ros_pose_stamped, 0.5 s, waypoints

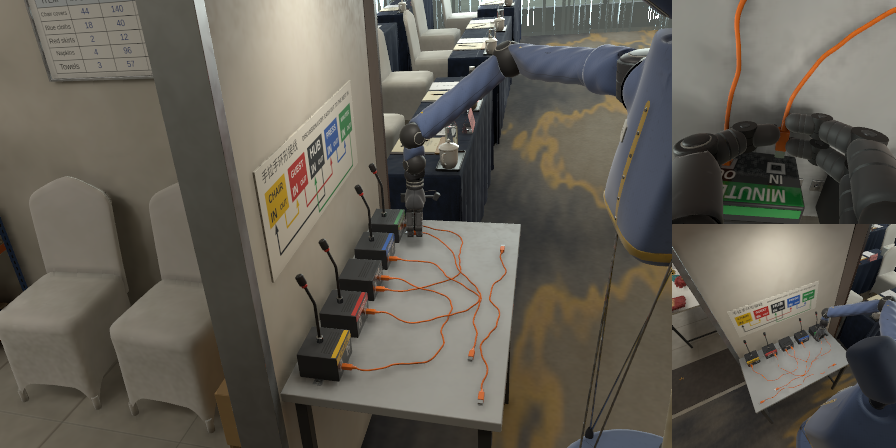R 714 -476 29, 2 4 -100, 0 100 4, 5, tips 0 -16 159, 15 11 160, -15 13 161. Base. Camera 530 1491 1085, 21 -87 -45, -98 -18 -10
pose: {position: {x: 0.7142, y: -0.4760, z: 0.0289}, orientation: {x: 0.001, y: 1.000, z: 0.022, w: 0.012}}
gripper: {position: 0.0053}
thumb: {thumb_x: 0.0000, thumb_y: -0.0160, thumb_z: 0.1589}
index: {index_x: 0.0152, index_y: 0.0107, index_z: 0.1598}
middle: {middle_x: -0.0152, middle_y: 0.0129, middle_z: 0.1605}
base: {forward: 0.0000, left: 0.0000, turn_left: 0.000}

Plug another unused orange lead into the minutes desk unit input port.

pose: {position: {x: 0.7247, y: -0.4773, z: 0.0285}, orientation: {x: 0.005, y: 1.000, z: 0.021, w: 0.019}}
gripper: {position: 0.0000}
thumb: {thumb_x: 0.0000, thumb_y: 0.0009, thumb_z: 0.1477}
index: {index_x: 0.0152, index_y: -0.0022, index_z: 0.1522}
middle: {middle_x: -0.0152, middle_y: -0.0033, middle_z: 0.1514}
